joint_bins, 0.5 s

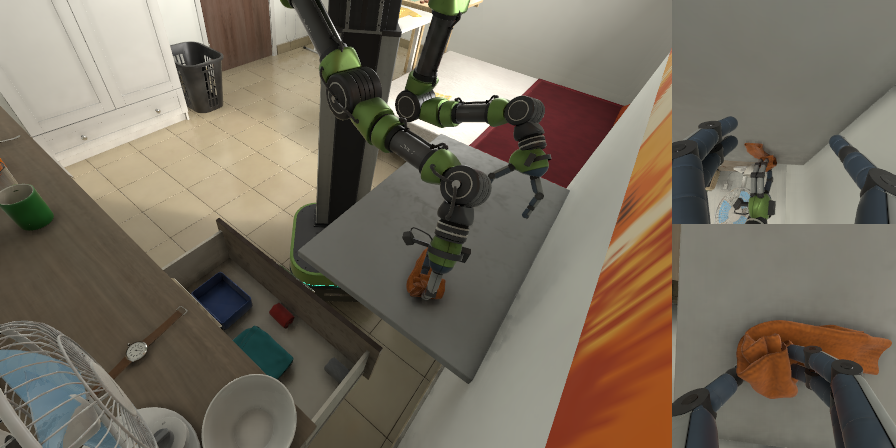R joints -36 48 43 -31 -70 -121, 663 139 878, -6 2 -100, -95 31 6, 33, tips 0 -39 145, 12 11 146, -12 11 146. L joints 41 -13 129 21 -67 -156, 442 378 921, 47 -36 -81, 63 78 2, 100, tips 0 59 145, 12 -58 146, -12 -58 147. Torso joints 619. Base. Camera 1072 -115 1487, -68 6 -73, 1 100 7

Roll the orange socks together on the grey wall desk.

129 131 121 122 135 131 26 128 143 128 128 128 128 128 128 128 128 128 128 128 128 128 203 128 128 128 128 128 128 128 128 128 128 128 128 128
